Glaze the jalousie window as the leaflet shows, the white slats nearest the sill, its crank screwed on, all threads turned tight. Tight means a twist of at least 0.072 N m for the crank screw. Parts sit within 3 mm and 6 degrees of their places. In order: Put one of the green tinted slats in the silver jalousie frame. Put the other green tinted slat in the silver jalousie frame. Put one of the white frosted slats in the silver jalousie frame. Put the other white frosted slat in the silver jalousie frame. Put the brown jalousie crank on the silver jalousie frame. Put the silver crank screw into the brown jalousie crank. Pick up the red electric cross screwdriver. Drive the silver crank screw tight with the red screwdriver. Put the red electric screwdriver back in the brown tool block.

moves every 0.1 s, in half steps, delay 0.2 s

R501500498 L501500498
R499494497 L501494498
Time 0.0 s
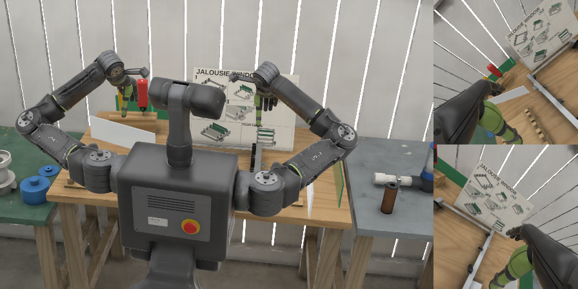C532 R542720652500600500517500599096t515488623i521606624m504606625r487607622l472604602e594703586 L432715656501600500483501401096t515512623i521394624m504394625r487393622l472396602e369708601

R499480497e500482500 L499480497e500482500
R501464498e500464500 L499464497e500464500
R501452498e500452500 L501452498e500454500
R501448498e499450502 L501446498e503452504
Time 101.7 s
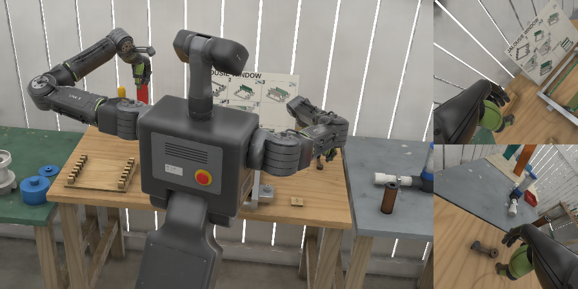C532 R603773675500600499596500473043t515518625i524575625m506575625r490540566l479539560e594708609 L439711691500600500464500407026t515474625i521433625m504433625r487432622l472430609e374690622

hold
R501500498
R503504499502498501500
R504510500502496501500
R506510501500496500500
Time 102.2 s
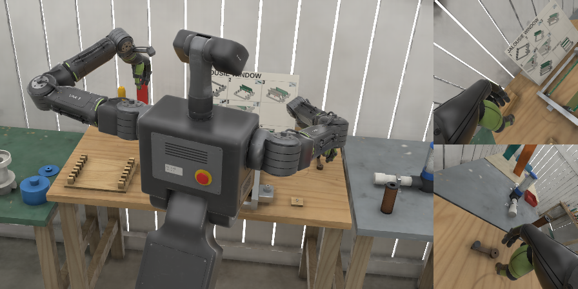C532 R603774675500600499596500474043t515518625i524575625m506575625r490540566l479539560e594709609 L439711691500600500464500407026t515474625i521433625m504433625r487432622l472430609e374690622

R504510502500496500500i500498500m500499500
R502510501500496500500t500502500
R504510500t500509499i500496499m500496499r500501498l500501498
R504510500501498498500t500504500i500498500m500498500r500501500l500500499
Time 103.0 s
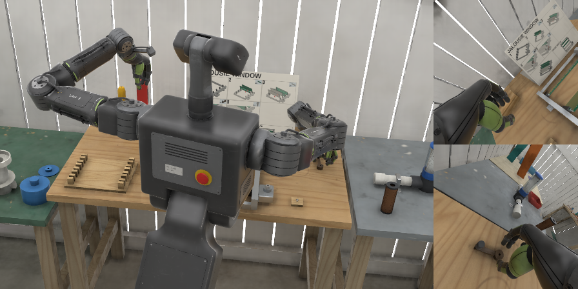C532 R604779676500600500598500478029t516526624i523570625m506571625r490541565l479539559e593711609 L439711691500600500464500407026t515474625i521433625m504433625r487432622l472430609e374690622

R501510498m500501500
R501510498
R499510497
R499512497
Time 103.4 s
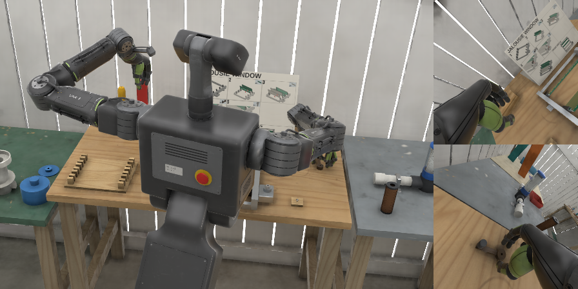C532 R604781676500600500598500478035t515522624i524572625m506572626r490540566l478539560e592712609 L439711691500600500464500407026t515474625i521433625m504433625r487432622l472430609e374690622

R501512498
R501512498
R501510498
R499508497
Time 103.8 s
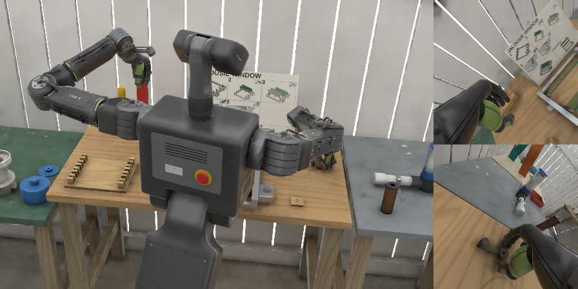C532 R604784676500600499598500478036t515522624i524572625m506573625r490540566l478539560e591713609 L439711691500600500464500407026t515474625i521433625m504433625r487432622l472430609e374690622

R499500497
hold
R501500498t499499500
hold
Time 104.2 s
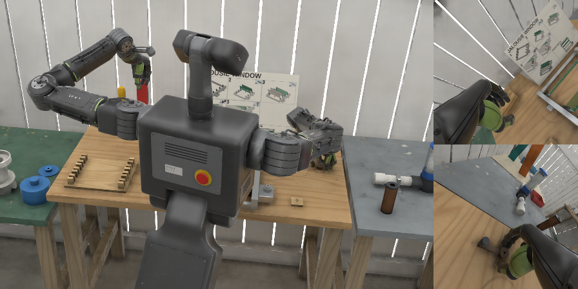C532 R604784676500600499598500478036t515522624i524572625m506573625r490540566l478539560e591714609 L439711691500600500464500407026t515474625i521433625m504433625r487432622l472430609e374690622

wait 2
R501498498
Rt500505500i500495500m500494500
Rt500511500i500489500m500488500
Rt500511500i500489500m500488500
Rt500510500i500493500m500495500
Rt500498500m500500499
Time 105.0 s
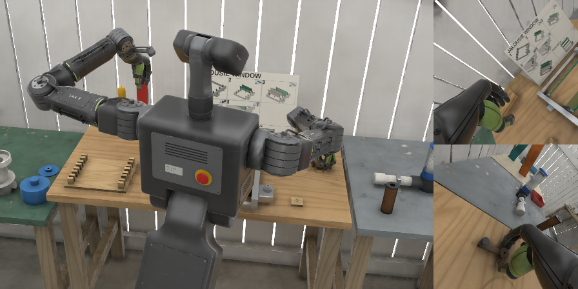C532 R604784676500600499598500478027t515525624i524567625m506567625r490540566l478539560e591714609 L439711691500600500464500407026t515474625i521433625m504433625r487432622l472430609e374690622

Rt501506498i499498499m500496498r500500499l501500499
Rt502513496i499494498m500492497r500500497l501500497
Rt502517495i499494498m500491497
Rt501513497i499495499m500493498r500500497
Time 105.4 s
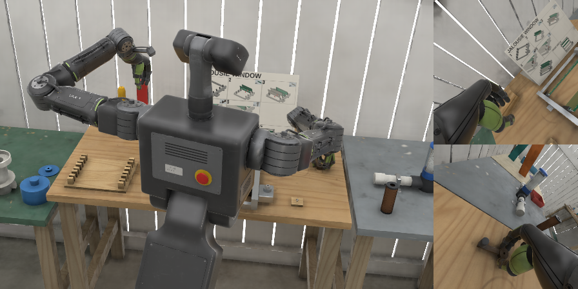C532 R604784676500600500598500478020t515528625i524562626m506564625r490540566l479539560e591714609 L439711691500600500464500407026t515474625i521433625m504433625r487432622l472430609e374690622

Ri499494498r500500497l501500497
hold
Rr500500497
Rt501513496r500500497l500500498
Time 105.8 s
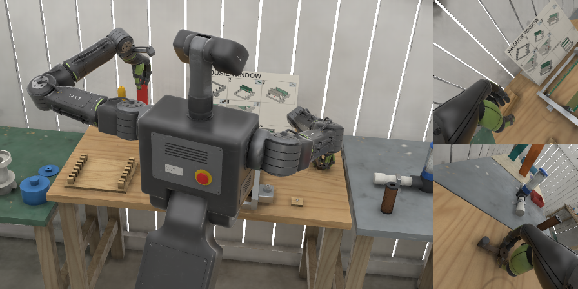C532 R604784676500600500598500478018t515529624i524562625m507563626r490540562l479539556e591714609 L439711691500600500464500407026t515474625i521433625m504433625r487432622l472430609e374690622

R499498497
R499488497502498501500r500501497l500500498
R500476496502496501500
R496476491500490500500
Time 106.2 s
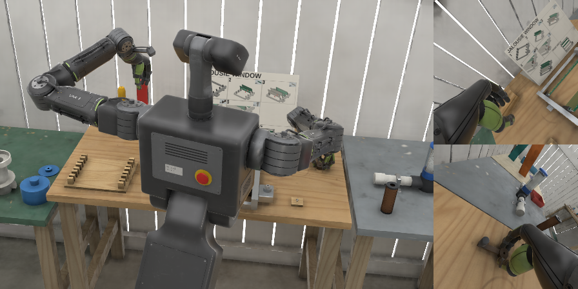C532 R604784676500600499598500478018t515529624i524562625m507563626r490540559l479539553e591714609 L439711691500600500464500407026t515474625i521433625m504433625r487432622l472430609e374690622

R487484486500482500500m499493497r500501499l500501499
R484486483500474500500
R483486482500468500500
R480488478500464500500t500513497r499501499l500501499
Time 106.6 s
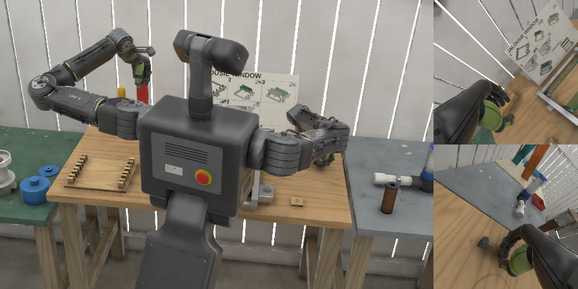C532 R603780675500600500599500486018t515529624i524562625m506563626r490541557l479540552e596712606 L439711691500600500464500407026t515474625i521433625m504433625r487432622l472430609e374690622

R478490477500464500500
R478490477500464500500e532486469
R478490477500462500500e531482471
R478492477502462501500
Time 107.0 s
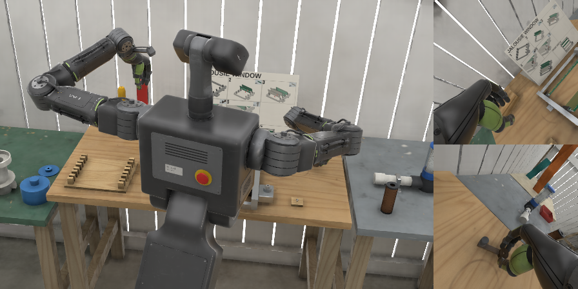C532 R599777671500600500599500512018t515529624i524562625m506562625r490542556l478541551e603710600 L439711691500600500464500407026t515474625i521433625m504433625r487432622l472430609e374690622

R478492477502464501500
R478490477500464500500t501514496r500501500l500501500
R478492477500462500500m500493497
R477494479500462500500t500515495i499494498
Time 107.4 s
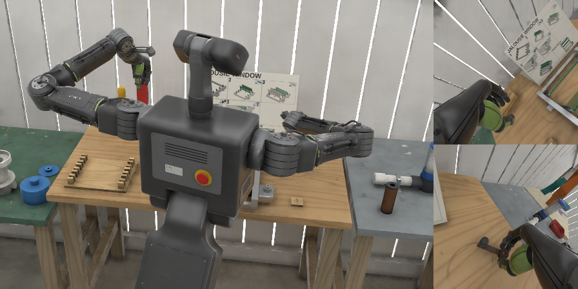C532 R594775667500600501592500539018t515529624i524562625m506562625r490542556l478541551e610707593 L439711691500600500464500407026t515474625i521433625m504433625r487432622l472430609e374690622

R477492479500464500500m500492497
R478492477500464500500e519484472
R478492477500464500500t501515495i499493498e520482470
R480492478502462501500t501516495
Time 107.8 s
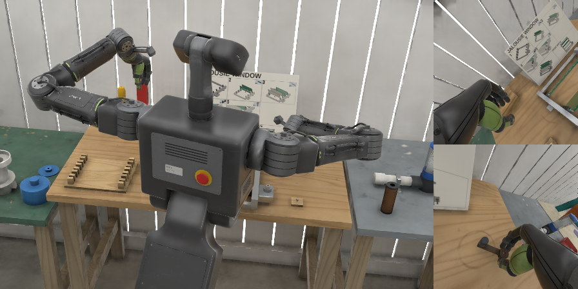C532 R589773662500600500577499563018t515530624i524562625m506563625r490543556l478542551e614705586 L439711691500600500464500407026t515474625i521433625m504433625r487432622l472430609e374690622

R478494477500462500500m500491497
R478492477500464500500
R477490479500464500500t501517495
R479492480500464500500i499492497
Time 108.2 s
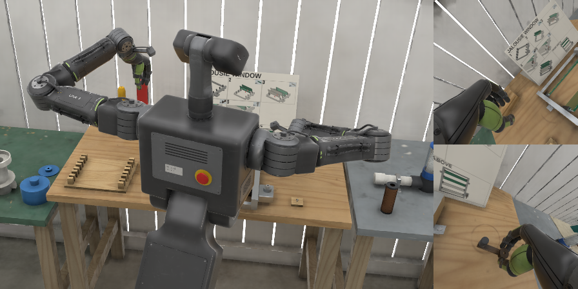C532 R584772657501600500557499582017t514530624i524562625m506563626r490543556l478542551e618702580 L439711691500600500464500407026t515474625i521433625m504433625r487432622l472430609e374690622

R478492477501462503500m500490496
R478492477501462503500e512482473
R478492477500464500500
R480492478500464500500
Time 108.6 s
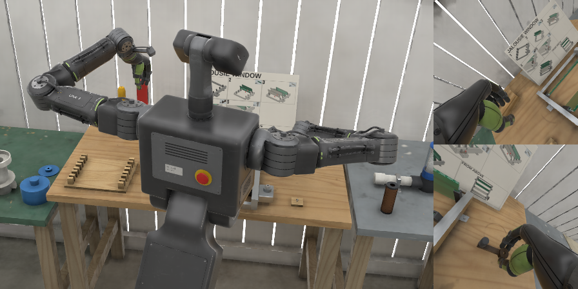C532 R579770653500600501531499595017t514530624i524561625m506563626r490543556l478542551e621701574 L439711691500600500464500407026t515474625i521433625m504433625r487432622l472430609e374690622

R478494477500464500500
R479492480500464500500
R477492479500462500500t502518495m499490496
R478492477502462501500
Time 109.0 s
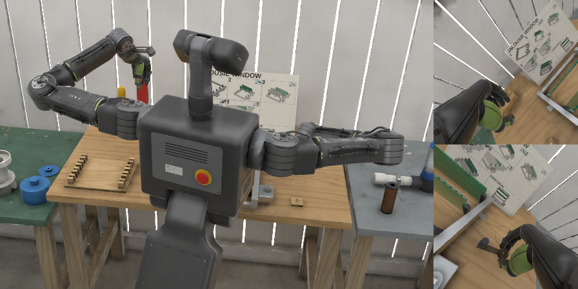C532 R574769649500600500504500600017t514530624i524561625m507563626r490543556l478542551e623698569 L439711691500600500464500407026t515474625i521433625m504433625r487432622l472430609e374690622

R478492477502464501500
R477492479500464500500
R477492479500462500500
R479492480500462500500e502478501
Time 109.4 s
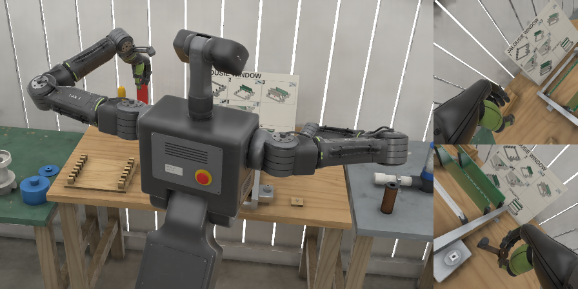C532 R569767644500600501476499597017t515530624i524561625m507563626r490543556l478542551e624695565 L439711691500600500464500407026t515474625i521433625m504433625r487432622l472430609e374690622

R480492478500464500500e499476502 Le498502499
R477492479500464500500
R477492479500464500500
R479494480500462500500
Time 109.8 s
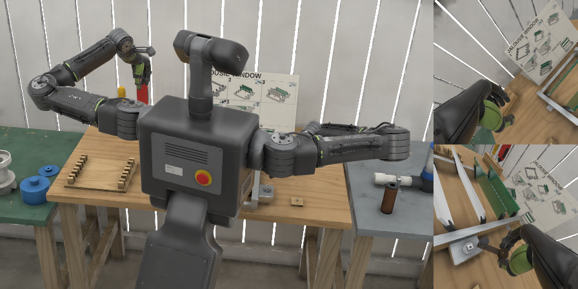C532 R565765640500600501450499586017t515530624i524561625m507563626r490543556l478542551e624691565 L439711691500600500464500407026t515474625i521433625m504433625r487432622l472430609e374690622

R480494478500462500500
R478494477500464500500
R477494479500464500500
R479496480500464500500
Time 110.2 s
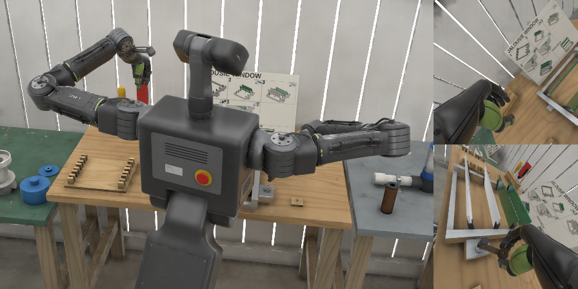C532 R560764635500600501428499569017t515530624i524561625m507563626r490543556l478542551e624688566 L439711691500600500464500407026t515474625i521433625m504433625r487432622l472430609e374690622

R481496481500466500500
R484498483500472500500
R485500485500476500500
R486500488500478500500
